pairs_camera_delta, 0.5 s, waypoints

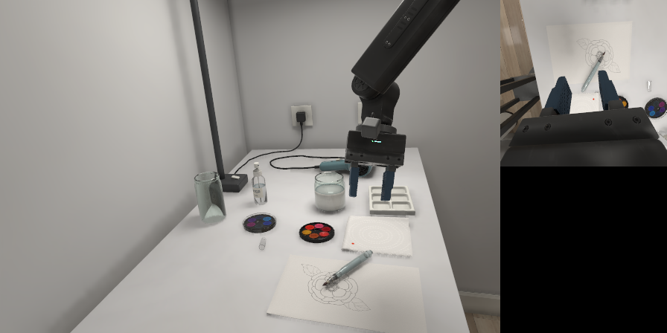R 212 46 639, -13 99 -9, -97 -11 21, 44. Camera 457, -12 -93 -34

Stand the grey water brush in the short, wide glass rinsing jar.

position x=+2 y=+68 z=+57 rotation rx=+0.1 ry=+34.9 rz=+5.2
